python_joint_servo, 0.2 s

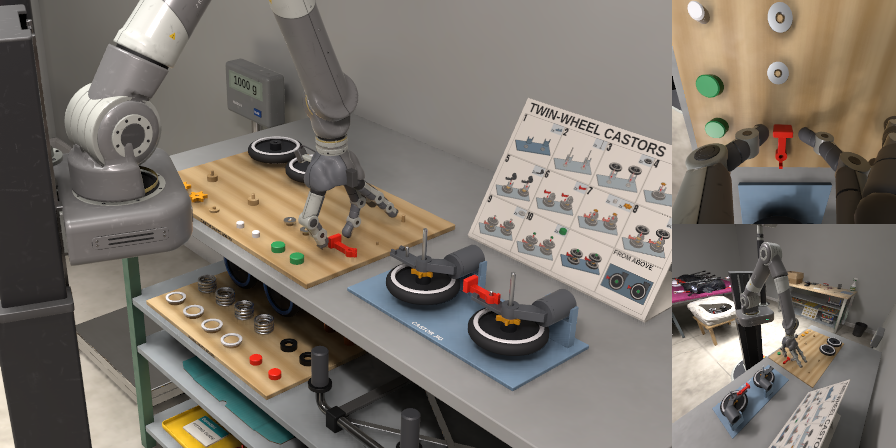R joints -21 32 -3 126 0 23 -13, 475 134 43, 4 1 -100, 93 36 5, 39, tips 0 -33 176, 30 125 157, 0 30 178, -30 124 157. Torso joints 776. Base. Camera -78 -1481 907, 29 85 -44, 95 -32 0
arm.servo_j([-0.365, 0.558, -0.058, 2.197, -0.009, 0.397, -0.235])
arm.gripper.move(0.039)
arm.move_thumb(0.000, -0.033, 0.176)
arm.move_index(0.030, 0.125, 0.157)
arm.move_middle(0.000, 0.030, 0.178)
arm.move_ring(-0.030, 0.124, 0.157)
torso.move(0.776)
base.move(0.000, 0.000, 0.000)

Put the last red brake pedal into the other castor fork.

arm.servo_j([-0.362, 0.572, -0.054, 2.196, -0.002, 0.378, -0.231])
arm.gripper.move(0.040)
arm.move_index(0.030, 0.124, 0.157)
arm.move_ring(-0.030, 0.125, 0.157)
